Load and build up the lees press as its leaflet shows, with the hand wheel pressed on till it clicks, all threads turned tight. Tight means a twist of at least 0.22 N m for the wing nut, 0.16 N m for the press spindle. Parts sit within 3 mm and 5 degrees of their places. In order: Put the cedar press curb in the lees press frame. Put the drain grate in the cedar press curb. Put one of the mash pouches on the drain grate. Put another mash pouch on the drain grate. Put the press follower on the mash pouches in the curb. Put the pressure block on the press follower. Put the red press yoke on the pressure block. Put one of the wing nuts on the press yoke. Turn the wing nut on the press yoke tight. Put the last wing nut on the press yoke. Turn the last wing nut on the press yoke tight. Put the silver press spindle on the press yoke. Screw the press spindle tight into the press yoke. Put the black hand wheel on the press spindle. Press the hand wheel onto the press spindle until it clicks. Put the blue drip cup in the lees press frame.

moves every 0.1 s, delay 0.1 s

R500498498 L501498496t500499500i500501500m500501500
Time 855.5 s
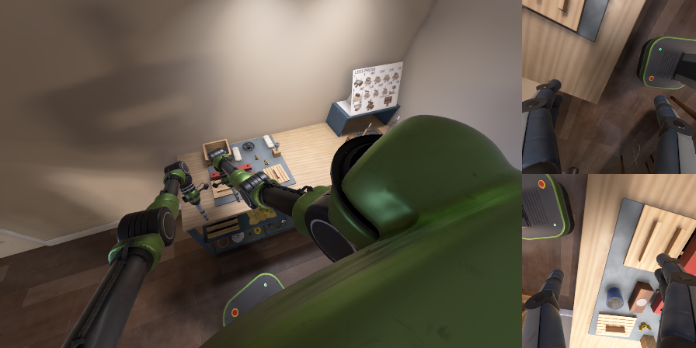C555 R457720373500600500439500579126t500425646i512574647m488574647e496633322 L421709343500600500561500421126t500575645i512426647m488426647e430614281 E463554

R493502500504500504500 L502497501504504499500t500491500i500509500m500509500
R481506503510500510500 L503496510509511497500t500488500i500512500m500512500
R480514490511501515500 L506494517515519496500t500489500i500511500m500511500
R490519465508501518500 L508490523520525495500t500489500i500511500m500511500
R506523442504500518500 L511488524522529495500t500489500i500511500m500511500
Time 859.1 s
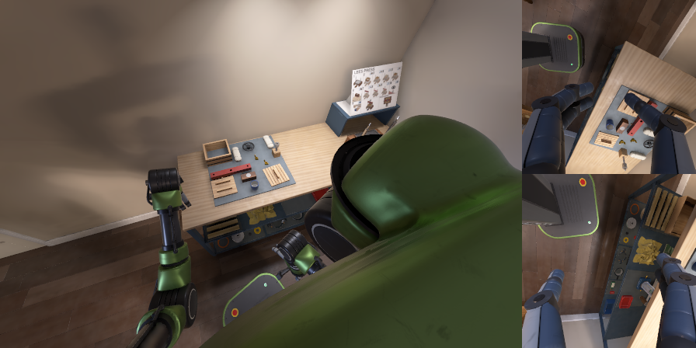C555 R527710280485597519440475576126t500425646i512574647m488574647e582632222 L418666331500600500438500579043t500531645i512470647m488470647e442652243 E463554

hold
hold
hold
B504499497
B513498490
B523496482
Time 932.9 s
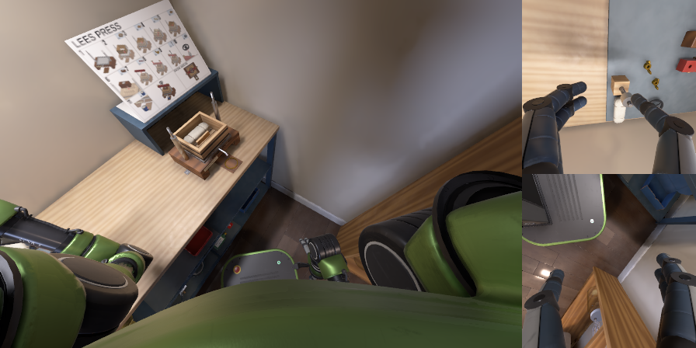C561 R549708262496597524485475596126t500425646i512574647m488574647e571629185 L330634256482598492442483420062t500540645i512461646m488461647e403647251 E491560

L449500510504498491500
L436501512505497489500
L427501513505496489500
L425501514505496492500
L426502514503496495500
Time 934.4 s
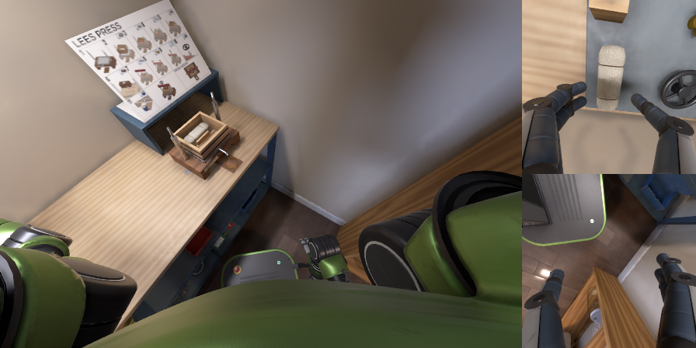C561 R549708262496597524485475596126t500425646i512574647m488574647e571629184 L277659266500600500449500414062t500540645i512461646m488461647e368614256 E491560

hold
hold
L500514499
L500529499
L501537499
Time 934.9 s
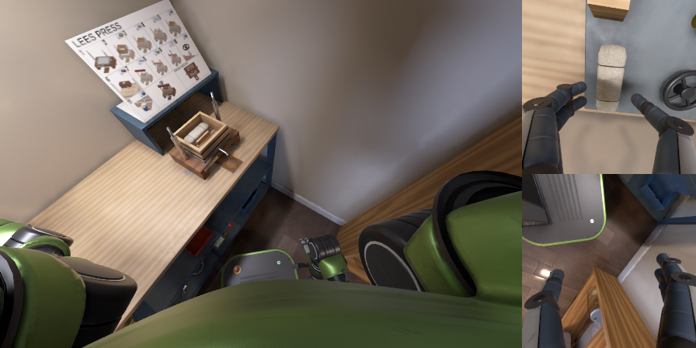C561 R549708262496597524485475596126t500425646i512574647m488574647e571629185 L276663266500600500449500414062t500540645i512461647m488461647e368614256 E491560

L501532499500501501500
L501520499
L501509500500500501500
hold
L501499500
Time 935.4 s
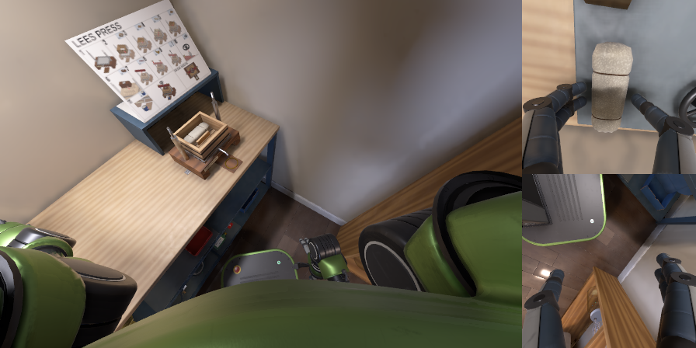C561 R549708262496597524484475596126t500425646i512574647m488574647e571629185 L277673266500600500449500414062t500540645i512461646m488461647e369616256 E491560

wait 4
L501498499
hold
hold
hold
Lt500495500i500505500m500505500
hold
Lt500495500i500505500m500505500
Lt500495500i500505500m500505500
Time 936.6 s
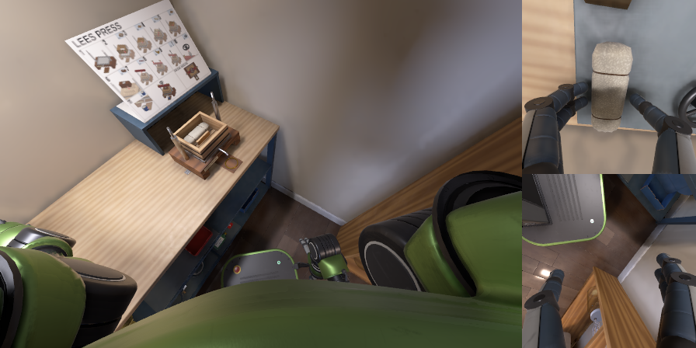C561 R549708262496597524485475596126t500425646i512574647m488574647e571629185 L276673266500600500449500414056t500537645i512464647m488464647e368616256 E491560

Lt500496500i500505500m500505500
Lt500496500i500505500m500505500
Lt500499500i500501500m500501500
Lt500493499i500506499m500506499
Lt500484496i500512497m500512497
Lt500478494i500517496m500517496
L501491500m500517496
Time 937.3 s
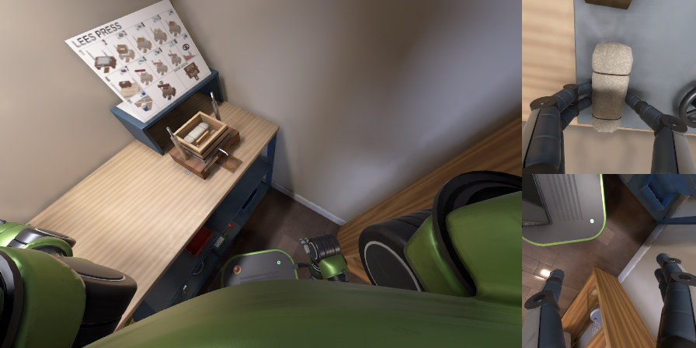C561 R549708262496597524485475596126t500425646i512574647m488574647e571629185 L276673266500600500449500414045t500531645i512469646m488469646e368616256 E491560

L501477500t500479494i500518496m500518496
L501459500
L501441500
L502430499
L504425499
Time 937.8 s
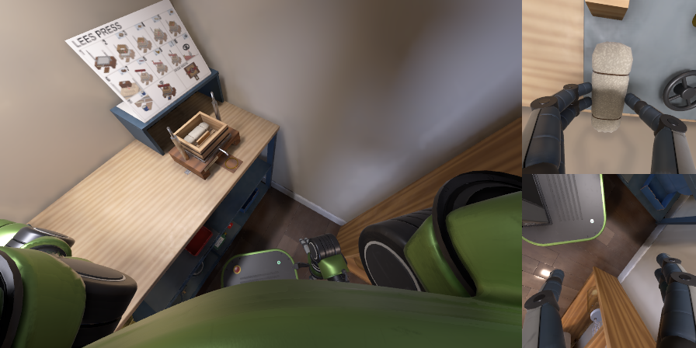C561 R549708262496597524484475596126t500425646i512574647m488574647e571629184 L277659266499600500449500414044t500530645i512469646m488469647e368615256 E491560

L515431497500501500500
L533442493500502499500
L552459490499503500500
L565476487499504501500
L573489486498504504500
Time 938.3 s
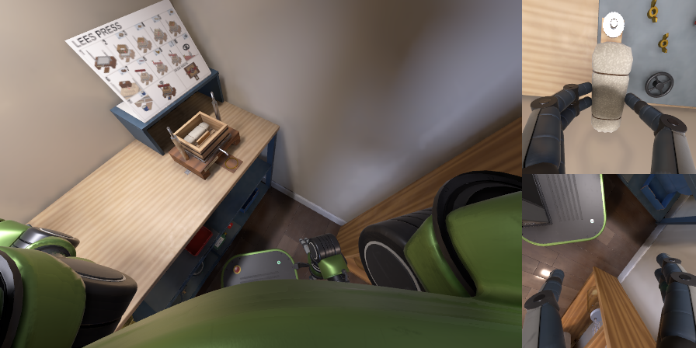C561 R549708262496597524484475596126t500425646i512574647m488574647e571629185 L289633263498600500447499415044t500530645i512469646m488469647e370617256 E491560

L576495485496505507500
L576497485495505510500
L573497486494504511500
L563497488495503509500
L548497490496502506500
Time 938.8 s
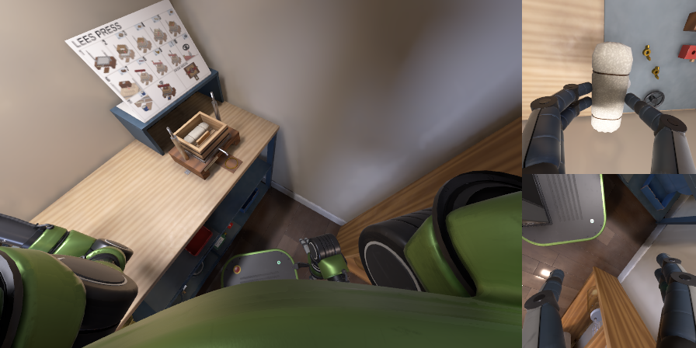C561 R549708262496597524485475596126t500425646i512574647m488574647e571629185 L320631257484599494442486420044t500530645i512469646m488469647e391640253 E491560

L531498493497501504500
hold
L506500499
hold
hold
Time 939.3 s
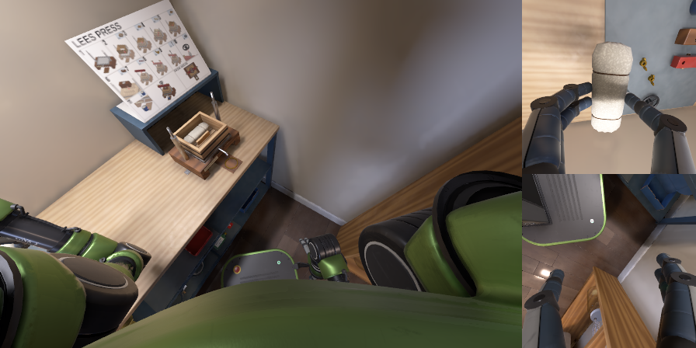C561 R549708262496597524484475596126t500425646i512574647m488574647e571629185 L330630255479597491442481421044t500530645i512469646m488469647e402646252 E491560

hold
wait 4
B501500502
B502498510
B504496520
L502499500 B507494531
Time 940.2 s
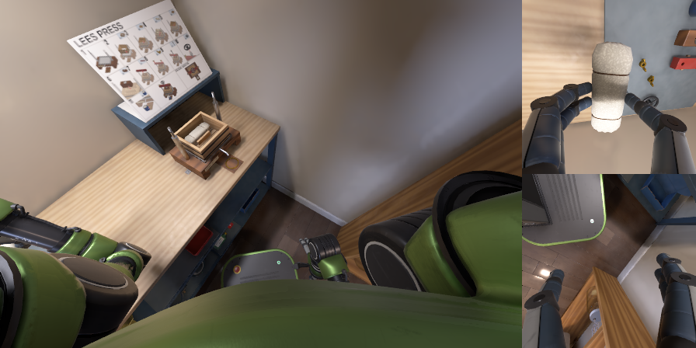C561 R549708262496597524484475596126t500425646i512574647m488574647e571629185 L330630256479597491442481421044t500530645i512469646m488469647e402646252 E491560

B510493541
B512492550
B514491558
B515489565
B516488571
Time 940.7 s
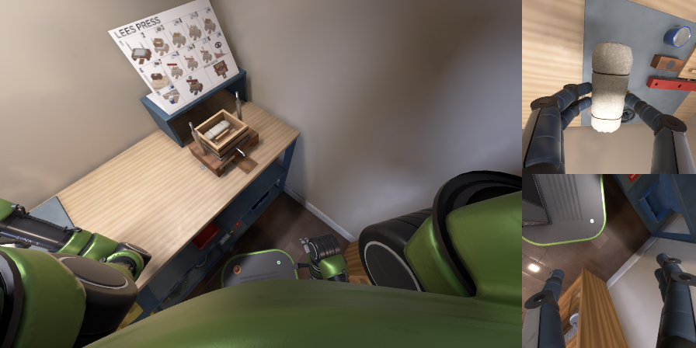C561 R549708262496597524485475596126t500425646i512574647m488574647e571629185 L330631255479597491442481421044t500530645i512469646m488469647e402646252 E491560

B517488574
B518488577
B518487578
B518487577
B518488575
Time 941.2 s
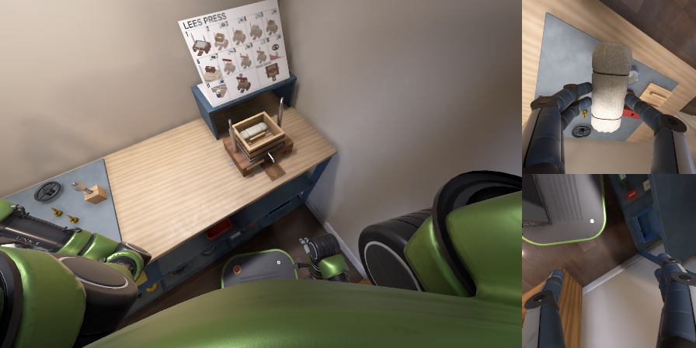C561 R549708262496597524484475596126t500425646i512574647m488574647e571629185 L330631255479597491442481421044t500530645i512469646m488469647e402646252 E491560

B517489571
B515489566
B514490559
B512491552
B510493543
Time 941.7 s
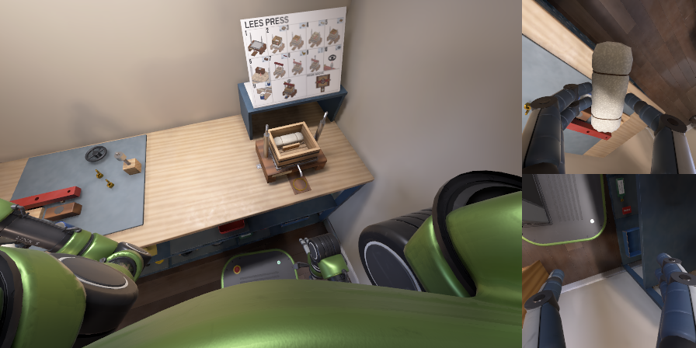C561 R549708262496597524485475596126t500425646i512574647m488574647e571629185 L330631255479597491442481421044t500530645i512469646m488469647e402646252 E491560

B507494533
B505496523
B503498512
hold
hold
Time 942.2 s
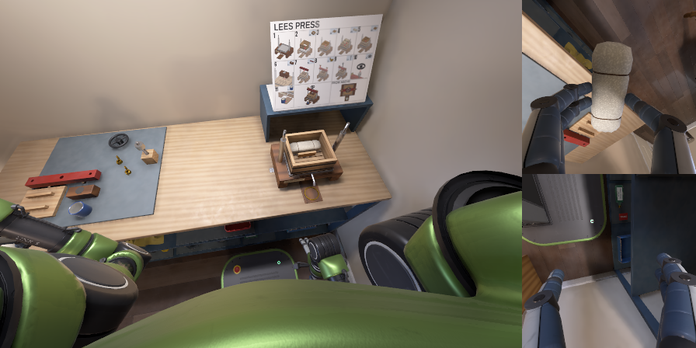C561 R549708262496597524485475596126t500425646i512574647m488574647e571629185 L330631255479597491442481421044t500530645i512469646m488469647e401646252 E491560

hold
L516496506499506501500
L533493513498512501500
L553490523496519503500
L565488529495523504500
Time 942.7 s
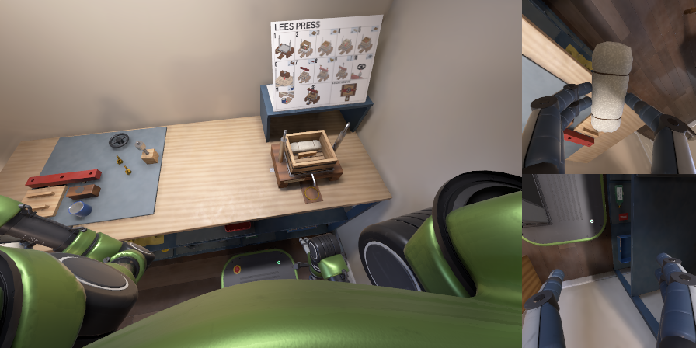C561 R549708262496597524485475596126t500425646i512574647m488574647e571629185 L335630258478597492437479425044t500530645i512469646m488469647e405648252 E491560

L567488538495525504500
L563488547494525504500
L557488558495524504500
L555487567496523504500
L560487570497523504500
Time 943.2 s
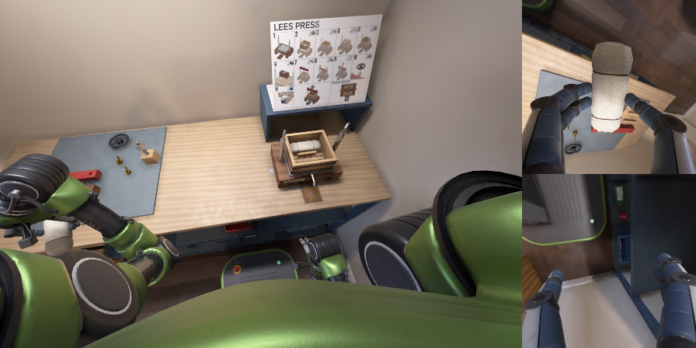C561 R549708262496597524485475596126t500425646i512574647m488574647e571629185 L361625276469595493417469454044t500530645i512469646m488469647e422653257 E491560

L568487568498523504500
L580488560499524505500
L589488551500524506500
L596487538500524506500
L599487526500523506500
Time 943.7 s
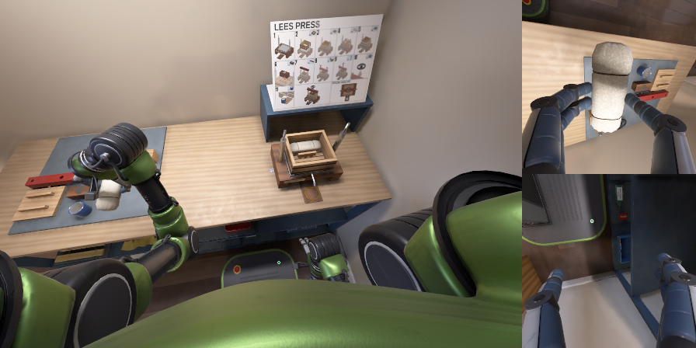C561 R549708262496597524485475596126t500425646i512574647m488574647e571629184 L392620304460591502409460487044t500530645i512469646m488469647e438652266 E491560

L597488513500523506500
L593488503500522506500
L585488495501520504500
L579487492502519503500
L573488498501521501500
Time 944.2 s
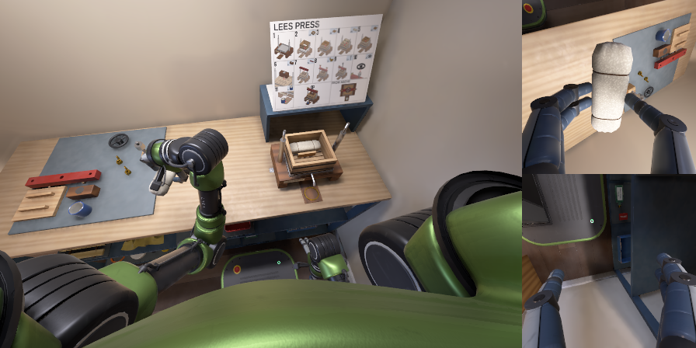C561 R548708262496597524485475596126t500425646i512574647m488574647e571629184 L433614311453587517415451518044t500530645i512469646m488469647e458652264 E491560

L570488506498524499500
L570487518497526496500
L572487526498527494500
L574487531498527493500
L574487532498527492500
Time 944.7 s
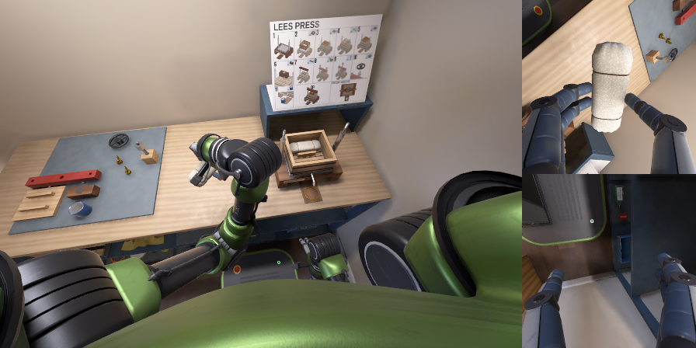C561 R548708262496597524485475596126t500425646i512574647m488574647e571629185 L465609316464588532426452548044t500530645i512469646m488469647e474647265 E491560

L574487533497527492500
L574488533495527491500
L574489533493527490500
L574491534492527489500
L574493535489528488500
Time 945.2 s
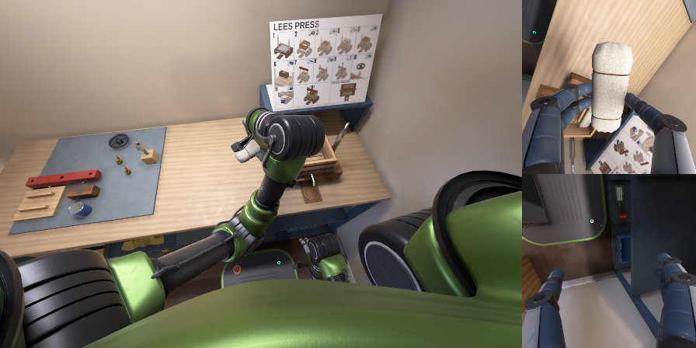C561 R548708262496597524485475596126t500425646i512574647m488574647e570629185 L499604331488593535447464577044t500530645i512469646m488469647e487637273 E491560

L573495535486528487500
L573496536480526486500
L571498536475523487500
L561504531471517492500
L548511525469511497500
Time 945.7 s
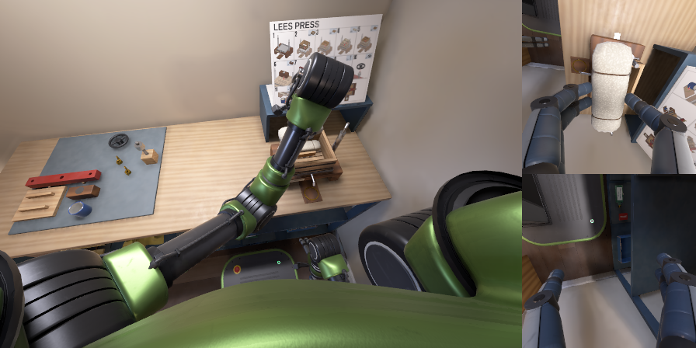C561 R548708262496597524485475596126t500425646i512574647m488574647e571629184 L533603347515598509479494597044t500530645i512469646m488469647e494620288 E491560

L538517520469507502500
L527528515470503506500
L516541510474500508500
L507550504482499507500
L501553501
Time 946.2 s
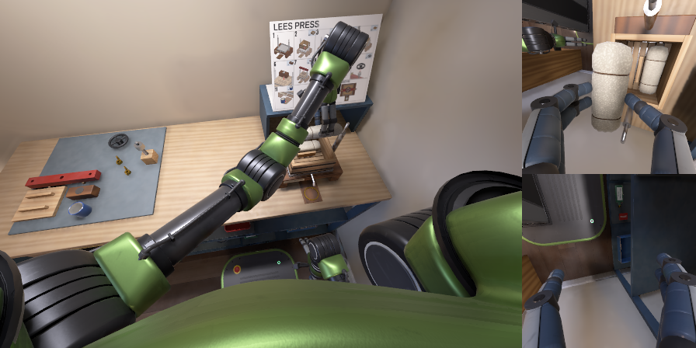C561 R548708262496597524485475596126t500425646i512574647m488574647e570629184 L549614354510592462488539591044t500530645i512469647m488469647e498598301 E491560

L499547499
L498538499
L498523499
L499511500
L499502499500499500500
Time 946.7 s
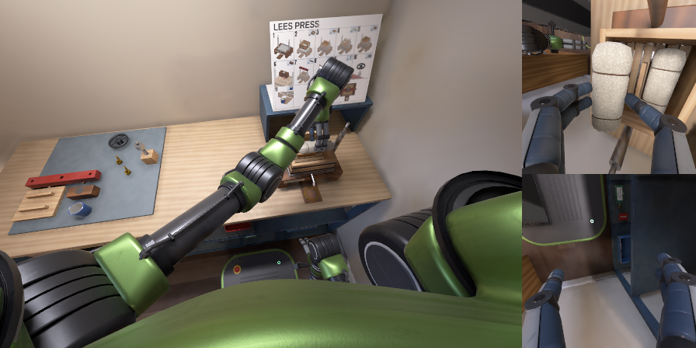C561 R548708262496597524485475596126t500425646i512574647m488574647e571629184 L550633355507589455486545588044t500530645i512469647m488469647e497602300 E491560

L499499499
hold
hold
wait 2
L498498498
L497498498
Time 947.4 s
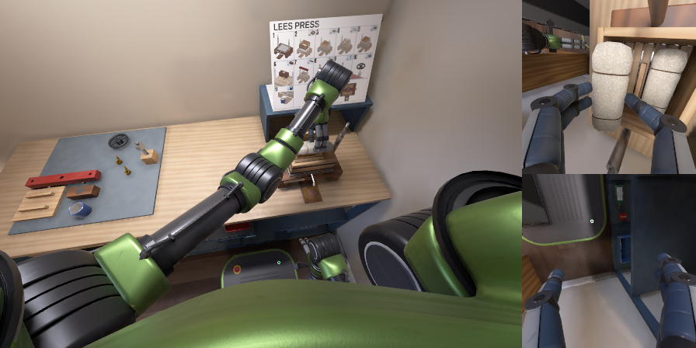C561 R548708262496597524485475596126t500425646i512574647m488574647e570629184 L550634355507589455485545588044t500530645i512469647m488469647e497602300 E491560

hold
hold
hold
L499501499
L498504500501500499500
L498513500
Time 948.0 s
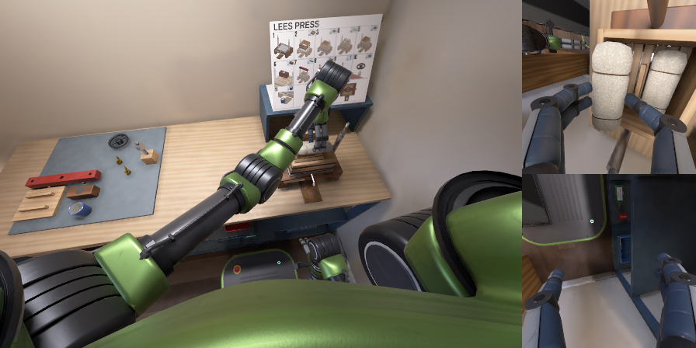C561 R548708262496597524485475596126t500425646i512574647m488574647e570629184 L549634354507589455485545588044t500530645i512469647m488469647e496603300 E491560

L499522500
L499528499
L499529499
L499525499
L499519499
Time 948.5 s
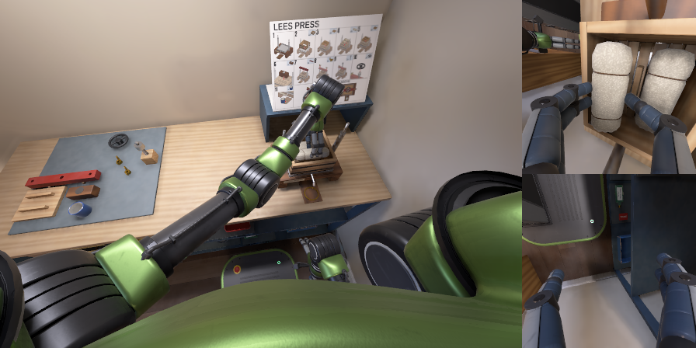C561 R548708262496597524485475596126t500425646i512574647m488574647e570629184 L549645355508589456485545588044t500530645i512469647m488469647e495607298 E491560

L499510499
hold
hold
Lt500485496i500514497m500514497
Lt500495499i500505499m500505499
Lt500501500i500499500m500499500
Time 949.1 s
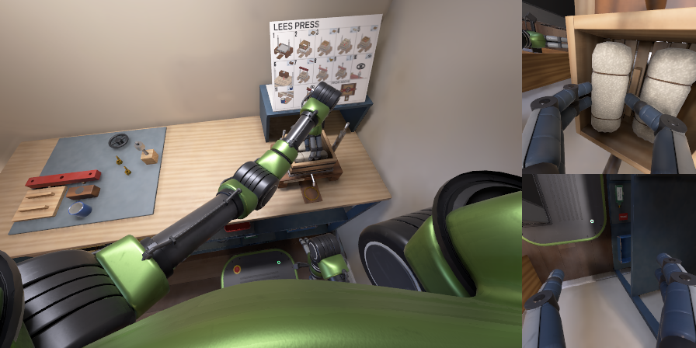C561 R548708262496597524485475596126t500425646i512574647m488574647e570629184 L549649355508589456486545588044t500530645i512469647m488469647e494609298 E491560

Lt500502500i500498500m500498500
Lt500502500
hold
L499500499
Lt500503501
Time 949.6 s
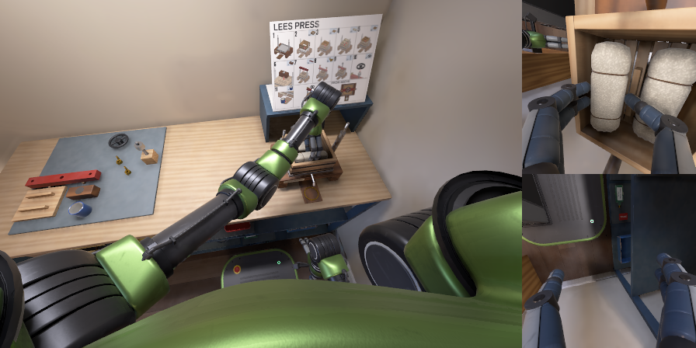C561 R548708262496597524485475596126t500425646i512574647m488574647e570629184 L549649355508589456486545588048t500531644i512466647m488466647e494609298 E491560

Lt500504501
hold
L499498499
L499487499501500500500t500505501
L499473500504501500500
L500465501509501501500t500502500
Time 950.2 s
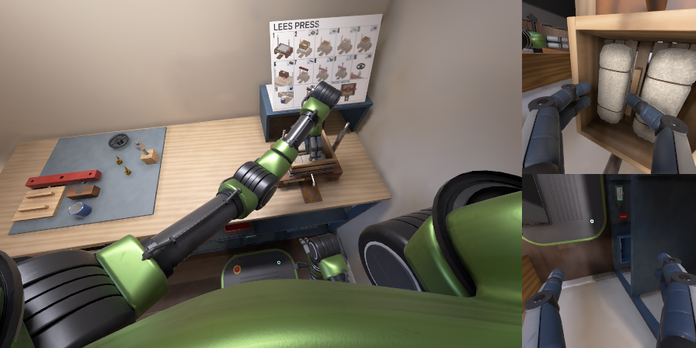C561 R548708262496597524485475596126t500425646i512574647m488574647e570629184 L549648355508590456485545588050t500534645i512466647m488466647e495608298 E491560

L499467500512500502500t500499500
L499478499510500502500t500499500
hold
hold
hold
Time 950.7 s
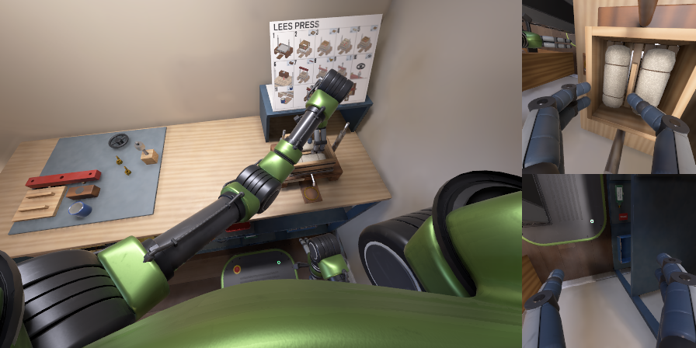C561 R548708262496597524485475596126t500425646i512574647m488574647e570629184 L549637356506595468485532593051t500535645i512466647m488466647e496610296 E491560

L500484499t500504500i500496500m500496500
L500467499t500513500i500488500m500488500
L499446499t500520500i500480500m500480500
L496435498502500500500
L484431496511501499500
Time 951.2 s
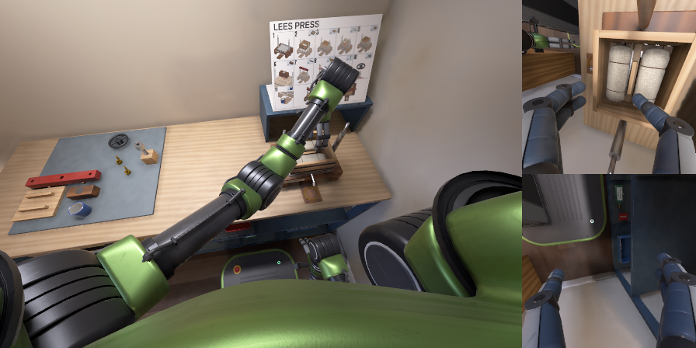C561 R548708262496597524485475596126t500425646i512574647m488574647e570629184 L549627356506595468485532594073t500546646i512456647m488456647e498605297 E491560

L468437493520502499500
L451456489525502500500
L441474487525501503500
L446489488520500505500
L459495491513499505500
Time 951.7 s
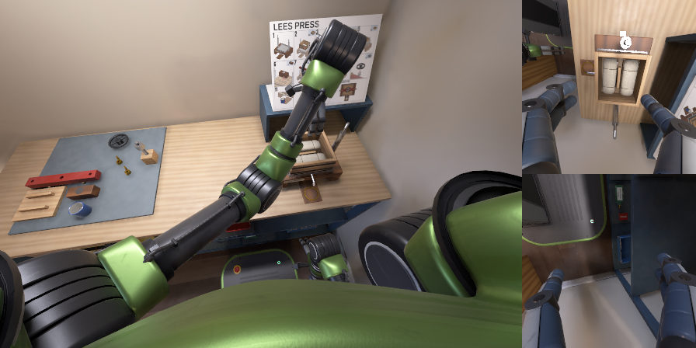C561 R548708262496597524485475596126t500425646i512574647m488574647e570629184 L535604354506600495487505599092t500555645i512446647m488446647e496611295 E491560

L476498495
hold
hold
hold
hold
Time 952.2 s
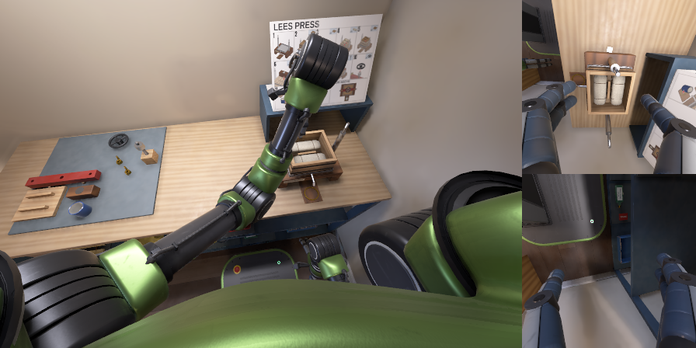C561 R548708262496597524485475596126t500425646i512574647m488574647e570629184 L524602352501600507486493599092t500555645i512446647m488446647e493618292 E491560

hold
B500502500
B500507500
B500512500
B500516500
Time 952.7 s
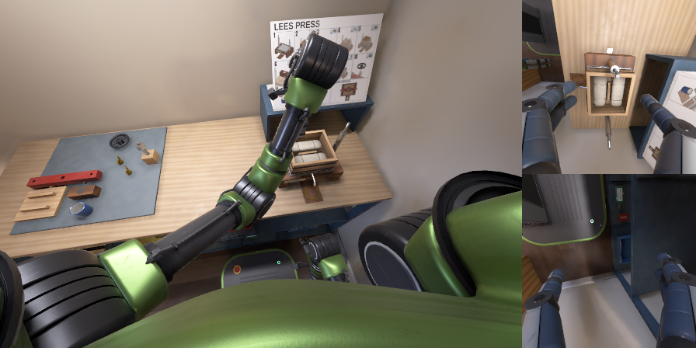C561 R548708262495597524485475596126t500425646i512574647m488574647e570629184 L524603352501600507486494599092t500555645i512446647m488446647e492618292 E491560

B500521501
B500526500
B500530500
B500533500
B500538500
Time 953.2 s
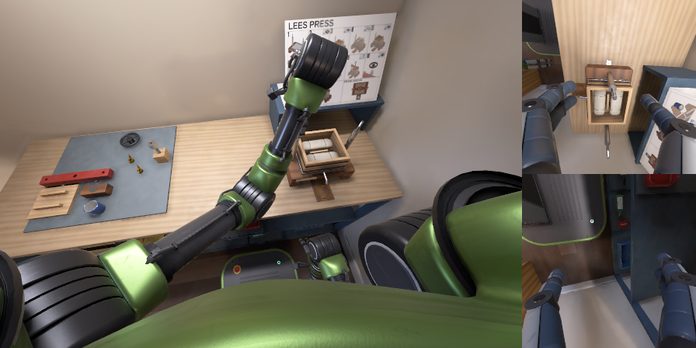C561 R548708262496597524485475596126t500425646i512574647m488574647e572629185 L524603352501600507486494599092t500555645i512446647m488446647e494618292 E491560

B499542500
B499546500
B500549500
B500553500
B500556500
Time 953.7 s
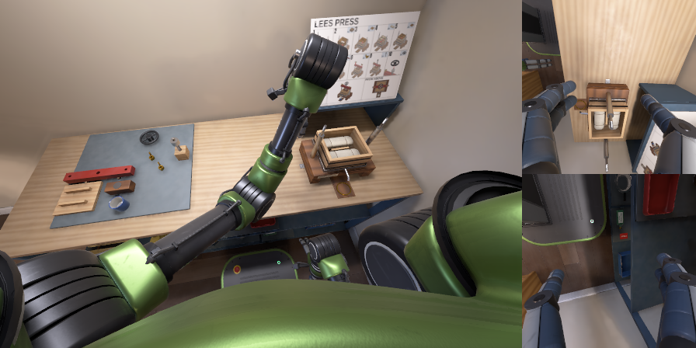C561 R548708262496597524485475596126t500425646i512574647m488574647e573629185 L524602352501600507486493599092t500555645i512446647m488446647e495618293 E491560

B500559500
B500562500
B500565500
B500567500
B499568501
